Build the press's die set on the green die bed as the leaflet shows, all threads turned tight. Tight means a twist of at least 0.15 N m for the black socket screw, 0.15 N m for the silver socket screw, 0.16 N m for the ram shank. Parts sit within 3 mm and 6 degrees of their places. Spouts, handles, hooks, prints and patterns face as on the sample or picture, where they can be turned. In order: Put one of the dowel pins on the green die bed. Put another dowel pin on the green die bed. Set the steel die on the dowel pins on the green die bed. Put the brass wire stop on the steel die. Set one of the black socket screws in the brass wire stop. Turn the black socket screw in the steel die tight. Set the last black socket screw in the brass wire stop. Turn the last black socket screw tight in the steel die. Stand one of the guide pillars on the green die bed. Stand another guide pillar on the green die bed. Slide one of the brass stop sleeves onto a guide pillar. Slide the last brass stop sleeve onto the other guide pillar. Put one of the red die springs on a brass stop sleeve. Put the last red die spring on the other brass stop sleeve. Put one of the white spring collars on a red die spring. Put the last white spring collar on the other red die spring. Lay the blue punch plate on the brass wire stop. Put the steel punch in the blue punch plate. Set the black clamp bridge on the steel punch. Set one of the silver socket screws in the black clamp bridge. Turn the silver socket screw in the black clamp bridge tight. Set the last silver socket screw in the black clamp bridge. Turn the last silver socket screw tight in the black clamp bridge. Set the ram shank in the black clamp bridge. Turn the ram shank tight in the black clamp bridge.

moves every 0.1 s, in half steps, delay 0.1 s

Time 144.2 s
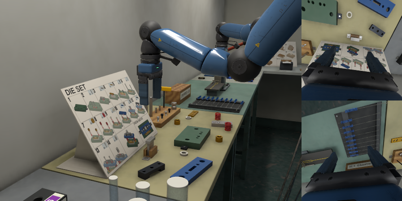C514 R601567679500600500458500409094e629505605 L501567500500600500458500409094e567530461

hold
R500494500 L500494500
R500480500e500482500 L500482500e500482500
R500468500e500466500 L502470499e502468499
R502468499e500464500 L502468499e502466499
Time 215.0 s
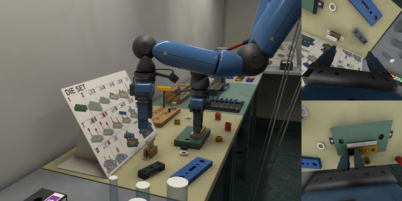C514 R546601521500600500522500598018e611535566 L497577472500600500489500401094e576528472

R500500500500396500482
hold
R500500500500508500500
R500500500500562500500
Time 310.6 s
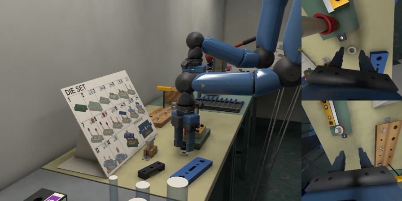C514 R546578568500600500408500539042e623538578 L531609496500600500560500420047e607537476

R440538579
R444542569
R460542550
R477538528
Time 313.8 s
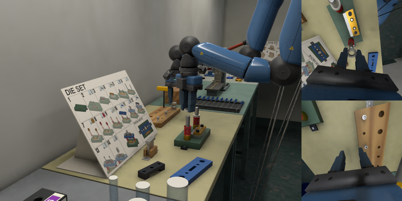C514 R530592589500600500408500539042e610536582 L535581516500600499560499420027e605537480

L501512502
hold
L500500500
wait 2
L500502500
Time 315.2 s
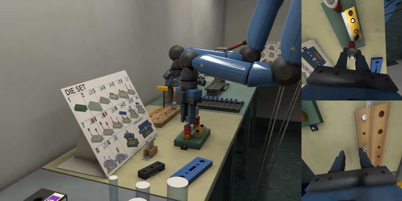C514 R530592589500600500408500539042e610536581 L536593517500600500560500420027e606537479

hold
hold
L500504500500500500515
hold
hold
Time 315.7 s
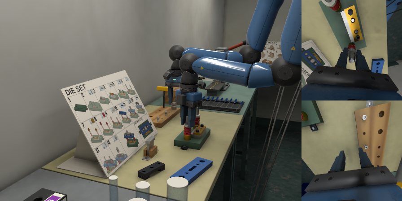C514 R530592589500600500408500539042e610536581 L536595517500600500560500420027e606537479

hold
hold
hold
L500492500
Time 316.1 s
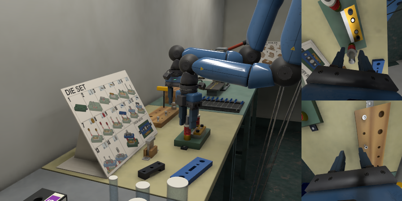C514 R530592589500600500408500539042e610536581 L536596517500600500560500420042e606537479

L500470500
L500444500500500500536
L498422497500496500500
L495414491500494500500
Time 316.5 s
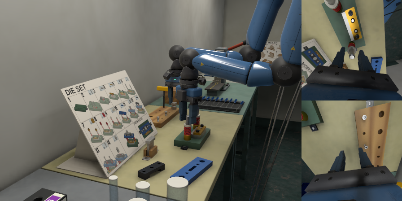C514 R530592589500600500408500539042e610536581 L536589517500600500560500420042e606537479

L489434478500492500500
L482464462500490500500
L472496442499490498500
L469524425499490498500
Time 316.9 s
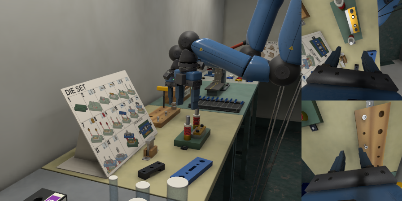C514 R530592589500600500408500539042e610536582 L533575512499600500565501424072e604537479

L480540409500490500500
L495546400500490500500
L506548398500490500500
L515548397498490501500
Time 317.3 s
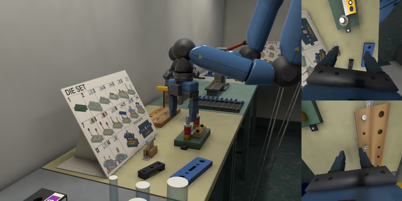C514 R530592589500600500408500539042e610536582 L528582493500600501571500429078e605537475

L517550398498488501500
L518554402498488501500
L518562419498490501500
L514566438498492501500
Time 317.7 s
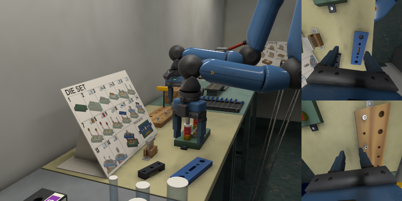C514 R530592589500600500408500539042e610536582 L532594470500600501576500436078e611538472

L507558465498492501500
L503542486498492501500
L501522497
hold
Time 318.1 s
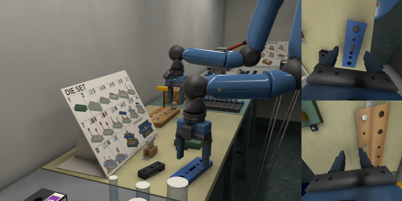C514 R530592589500600500408500539042e610536582 L534606461500600500580500441078e612538472

hold
hold
L502516499
L502532499
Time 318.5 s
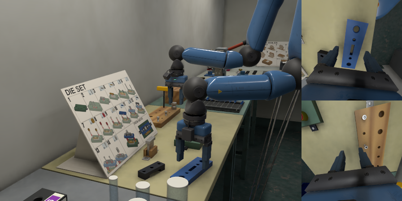C514 R530592589500600500408500539042e610536581 L533607461500600500581500441078e612538472

L500532500
L500526500500500500460
L500514500500500500460
L500504500500500500460
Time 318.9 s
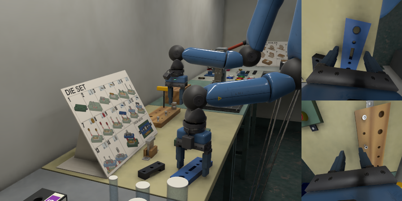C514 R530592589500600500408500539042e610536581 L534614461500600500581500441078e611538471

L500500500500500500460
L500498500500500500460
L500498500500500500490
L501494502500500500490
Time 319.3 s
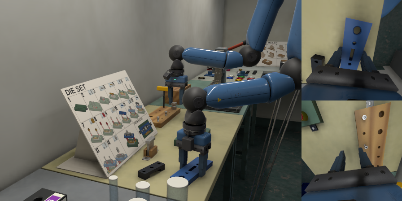C514 R530592589500600500408500539042e610536581 L534614461500600500581500441056e611538471

L502474503500498500490
L502446511500496500500
L509424537500494500500
L519410566500492500500
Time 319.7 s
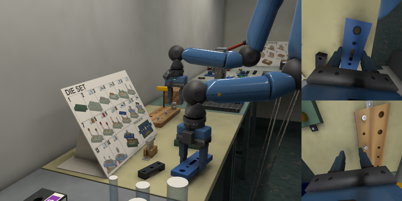C514 R530592589500600500408500539042e610536582 L534607463500600500582500443056e613538472

L528414588500492500500
L531428601500494500500
L531438605501494502500
L530438606501492502500
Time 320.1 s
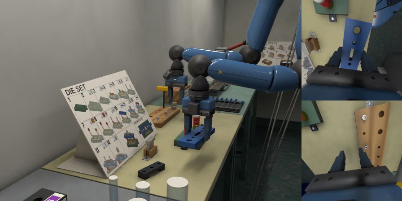C514 R530592589500600500408500539042e610536582 L540591483500600499585499448056e619538472

L526440608502492499500
L521444611502492499500
L510454616501492502500
L499466618501492502500
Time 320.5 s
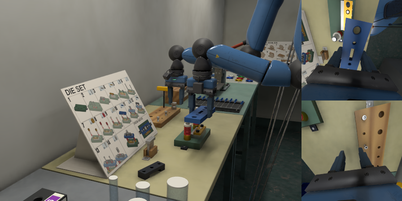C514 R530592589500600500408500539042e610536581 L546580507500600499589500453056e617538473

L488484611502492499500
L478500595502492499500
L482516563503494501500
L491522531501496502500
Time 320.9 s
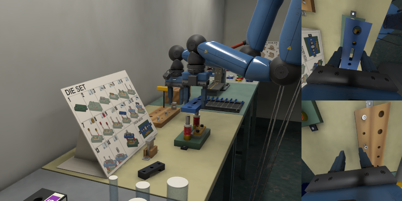C514 R530592589500600500408500539042e610536581 L543579529500600500591499459056e606537482

L497512511
L499496503501498502500
hold
hold
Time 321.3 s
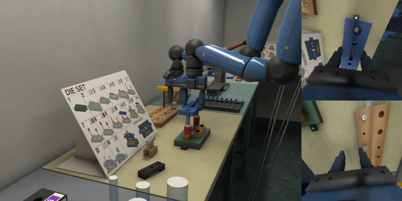C514 R530592589500600500408500539042e610536582 L542583531500600500592500461056e605536483

L500496500
L500500500
L502506499
L502510499
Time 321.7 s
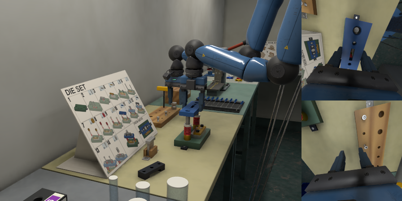C514 R530592589500600500408500539042e610536581 L542584532500600500592500461056e605536483

L503514501
L503518501
L500526500
L500526500
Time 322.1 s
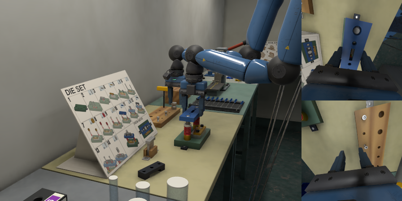C514 R530592589500600500408500539042e610536581 L542589531500600500592500461056e605537483

L500514500
hold
hold
hold
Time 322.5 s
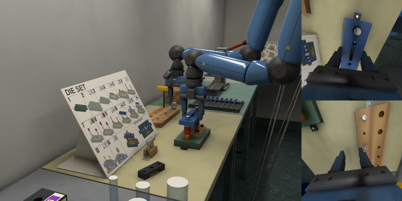C514 R530592589500600500408500539042e610536581 L542593531500600500592500461056e605537483

L503504501500500500514
hold
hold
hold
L500496500500500500468
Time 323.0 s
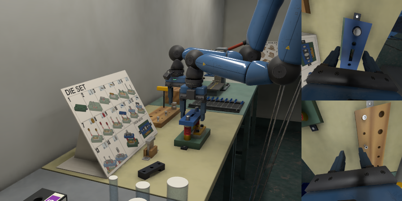C514 R530592589500600500408500539042e610536581 L542593532500600500592500461070e606537483

L499472498
L495448496
L482442483
L463452466
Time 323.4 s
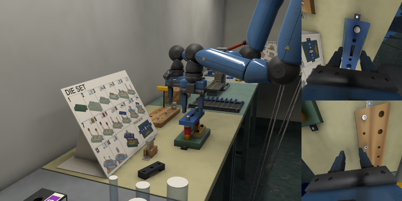C514 R530592589500600500408500539042e610536582 L541585531500600500592501461047e605537483

L440470448
L423488432499500498500
L416504425
L414514424
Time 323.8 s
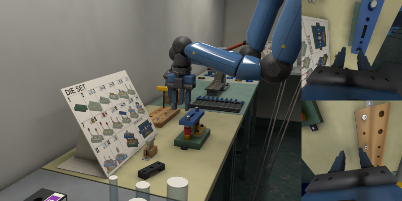C514 R530592589500600500408500539042e610536582 L527580518500600500592500461038e599535483

L414524424
L417532426
L427540434
L438546444
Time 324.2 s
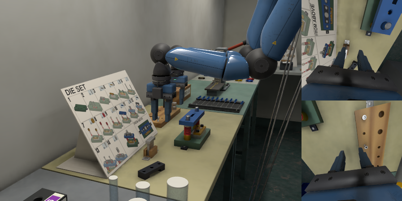C514 R530592589500600500408500539042e610536581 L508586502501600500592499461038e587532482

L460544466
L482538485
L495522496
hold
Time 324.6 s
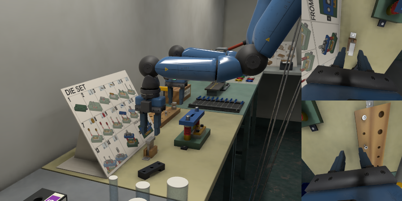C514 R530592589500600500408500539042e610536581 L501595495501600500592499461038e579529480

hold
hold
L498514501
L498528501
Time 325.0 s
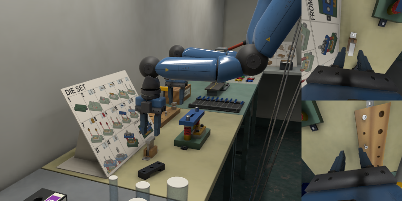C514 R530592589500600500408500539042e610536581 L501596495500600500592500461038e579529480

L500528500
L501522502500500500462
L501512502
hold
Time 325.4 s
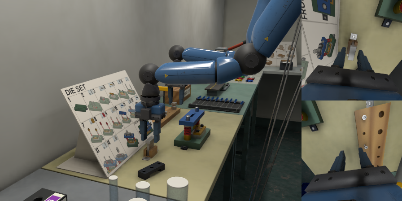C514 R530592589500600500408500539042e610536581 L501601495501600500592499461038e578528480

L502500499
hold
hold
L500496500
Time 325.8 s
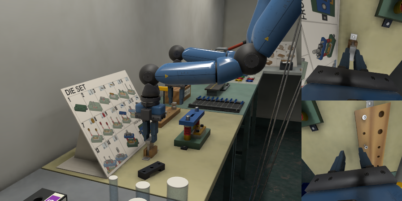C514 R530592589500600500408500539042e610536581 L501602495500600500592500461018e578528480

L500480500
L500462500
L502448503
L508436509
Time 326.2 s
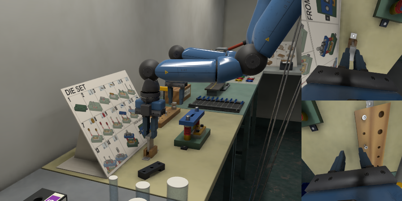C514 R530592589500600500408500539042e610536582 L501596495500600500592500461017e578528480

L523430530
L541432555
L553440575
L561450585
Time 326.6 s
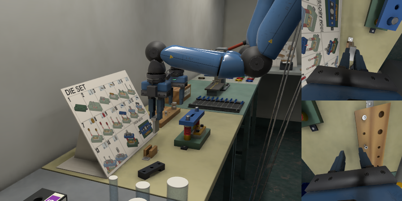C514 R530592589500600500408500539042e610536582 L507581504500600500592500461017e583530482

L569456587
L574460583
L581468575
L588476563
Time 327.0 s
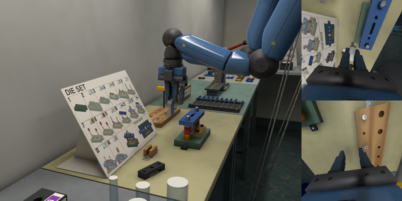C514 R530592589500600500408500539042e610536582 L523572523500600500592500461017e590533486

L588492545
L579510526
L552524513
L525530506
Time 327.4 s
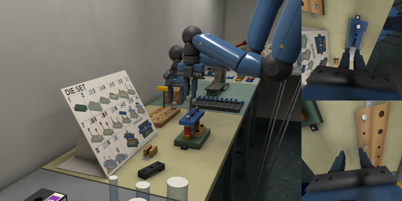C514 R530592589500600500408500539042e610536582 L541572531500600500592500461017e601535486

L508520502
hold
hold
L500498500
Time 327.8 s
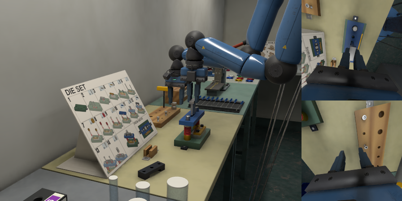C514 R530592589500600500408500539042e610536581 L542575532500600500592500461017e604536484

hold
L500500500
L498502501501498502500
L498502501
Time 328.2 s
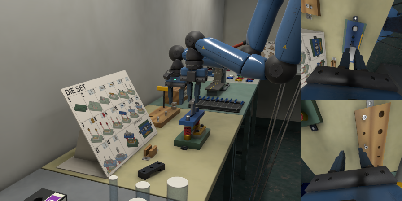C514 R530592589500600500408500539042e610536581 L542576532500600500592500461017e603536484

L500502500
L500506500
L500510500
L500508500
